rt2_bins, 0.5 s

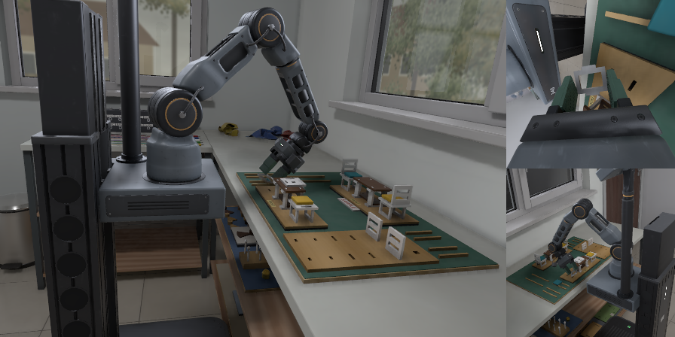R 352 112 76, -67 0 -74, 71 31 -63, 49. Base. Camera 49 -905 372, 23 94 -26, 97 -22 6

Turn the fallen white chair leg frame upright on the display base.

0 131 128 130 77 134 75 149 128 128 128
